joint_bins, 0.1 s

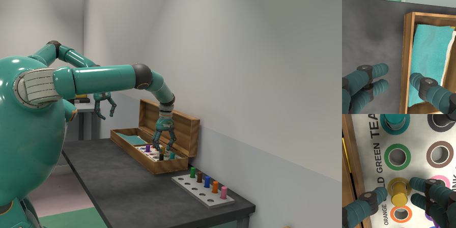R joints 111 29 -111 60 -61 64 45, 584 -64 68, 0 1 -100, -100 0 0, 28, tips 0 -23 145, 12 21 147, -12 22 147. L joints 116 89 -105 131 -95 64 65, 417 273 162, 25 0 -97, 97 -1 25, 26, tips 0 22 145, 12 -21 146, -12 -21 147. Torso joints 461. Base. Camera -85 -1286 508, 49 85 -19, 87 -48 6

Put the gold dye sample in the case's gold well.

129 128 128 128 128 129 128 58 128 128 128 128 128 128 128 128 128 128 128 128 128 128 128 128 53 128 128 128 128 128 128 128 128 128 128 128 128 128
